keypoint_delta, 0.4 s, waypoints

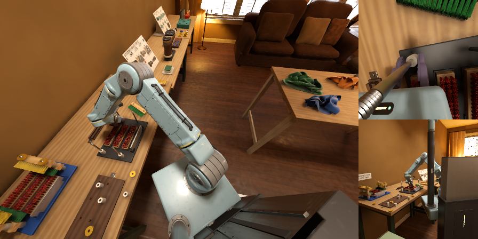R -371 630 456, 10 83 55, 98 1 -19, 28. Camera 1465, 0 81 59, 100 0 0

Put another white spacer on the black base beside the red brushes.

R502489500505499498497499500
